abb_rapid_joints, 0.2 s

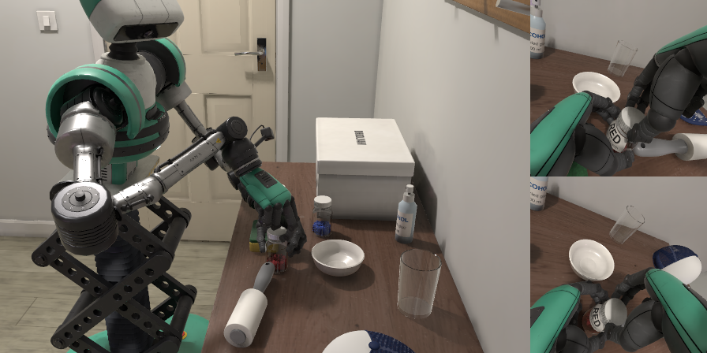R joints 38 69 -33 137 39 -99 83, 430 -282 91, 1 0 -100, 83 -55 0, 32, tips 15 25 124, 24 72 125, 6 71 125, -10 41 63, -21 39 57. L joints 40 2 -65 94 8 -41 95, 432 -279 48, -7 -87 -50, -100 8 0, 41, tips 15 -19 124, 23 -75 125, 6 -76 125, -10 -43 56, -22 -42 51. Torso joints 235. Camera 487 -1212 639, -8 91 -41, 100 8 -1
T_ROB_R: MoveAbsJ [38.2,69.5,-33.2,136.6,39.2,-99.0,82.8], vmax, fine, tool0;
T_ROB_R: g_MoveTo 31.6;
T_ROB_R: Set_thumb [15.1,24.9,123.7];
T_ROB_R: Set_index [24.2,72.0,125.1];
T_ROB_R: Set_middle [6.3,71.1,124.7];
T_ROB_R: Set_ring [-9.8,40.7,62.9];
T_ROB_R: Set_little [-20.8,39.1,56.6];
T_ROB_L: MoveAbsJ [40.2,1.9,-65.3,93.8,8.1,-41.1,95.2], vmax, fine, tool0;
T_ROB_L: g_MoveTo 41.0;
T_ROB_L: Set_thumb [15.0,-19.3,124.4];
T_ROB_L: Set_index [23.4,-74.6,125.1];
T_ROB_L: Set_middle [6.0,-76.0,125.2];
T_ROB_L: Set_ring [-10.3,-43.1,55.8];
T_ROB_L: Set_little [-22.2,-42.1,50.6];
Set_torso [235.5];

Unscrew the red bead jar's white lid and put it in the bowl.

T_ROB_R: MoveAbsJ [31.6,84.6,-28.3,137.5,50.0,-72.8,64.8], vmax, fine, tool0;
T_ROB_R: g_MoveTo 17.0;
T_ROB_R: Set_thumb [17.7,51.9,114.8];
T_ROB_R: Set_index [22.2,56.5,121.7];
T_ROB_R: Set_middle [5.3,56.5,120.2];
T_ROB_R: Set_ring [-9.8,40.7,60.7];
T_ROB_R: Set_little [-20.5,39.3,54.6];
T_ROB_L: MoveAbsJ [40.1,1.8,-65.3,93.7,8.0,-41.1,95.2], vmax, fine, tool0;
T_ROB_L: g_MoveTo 26.3;
T_ROB_L: Set_thumb [16.2,-47.4,116.7];
T_ROB_L: Set_index [22.2,-61.7,122.6];
T_ROB_L: Set_middle [6.0,-62.7,121.7];
T_ROB_L: Set_ring [-10.7,-42.6,55.6];
T_ROB_L: Set_little [-21.6,-41.6,50.9];
